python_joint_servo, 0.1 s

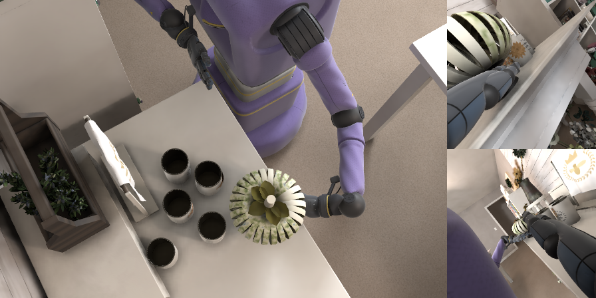R joints 70 16 -89 118 45 -8 98, 258 171 121, -70 70 -12, 69 71 15, 26, tips 51 88 63, 26 130 85, 7 130 85. L joints -14 38 63 88 102 -91 -69, 301 592 -27, 39 -25 -89, -76 46 -46, 26, tips 51 -88 63, 26 -130 85, 7 -130 85. Torso joints 310. Camera 589 703 1342, -16 -24 -96, -86 51 1
right.servo_j([1.221, 0.273, -1.546, 2.066, 0.780, -0.132, 1.703])
right.gripper.move(0.026)
right.move_thumb(0.051, 0.088, 0.063)
right.move_index(0.026, 0.130, 0.085)
right.move_middle(0.007, 0.130, 0.085)
left.servo_j([-0.247, 0.670, 1.102, 1.534, 1.775, -1.581, -1.205])
left.gripper.move(0.026)
left.move_thumb(0.051, -0.088, 0.063)
left.move_index(0.026, -0.130, 0.085)
left.move_middle(0.007, -0.130, 0.085)
torso.move(0.310)

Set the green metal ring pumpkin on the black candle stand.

right.servo_j([1.222, 0.273, -1.546, 2.066, 0.780, -0.131, 1.703])
right.move_thumb(0.051, 0.088, 0.064)
right.move_index(0.026, 0.129, 0.085)
right.move_middle(0.007, 0.129, 0.085)
left.servo_j([-0.196, 0.747, 1.066, 1.398, 1.773, -1.585, -1.252])
left.move_thumb(0.052, -0.089, 0.063)
left.move_middle(0.007, -0.130, 0.084)
